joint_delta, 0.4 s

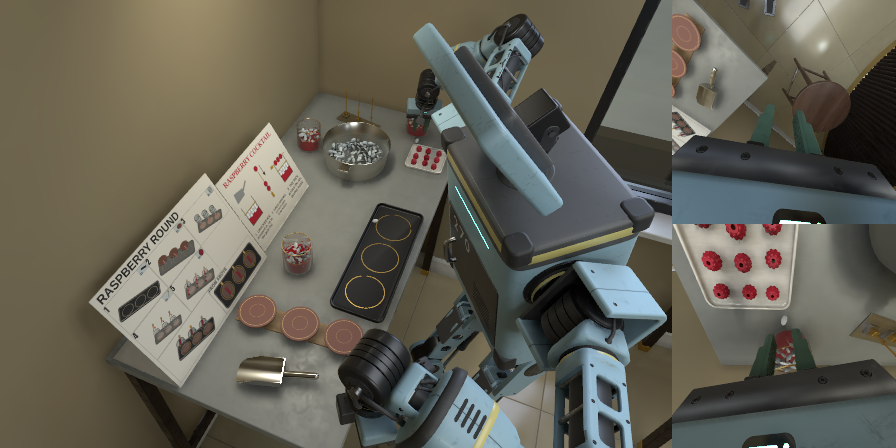R joints 73 140 -111 109 -98 40 -98, -52 -706 934, -7 -25 -97, 96 -28 0, 23. L joints 123 62 -89 107 105 -105 48, 415 332 1182, 0 0 -100, -1 100 0, 27. Torso joints 497. Base. Camera 529 609 1970, -15 -66 -74, -98 20 1

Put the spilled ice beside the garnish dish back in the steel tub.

R496468470475493467514500 L498500499499499501499500 T501 B500500500
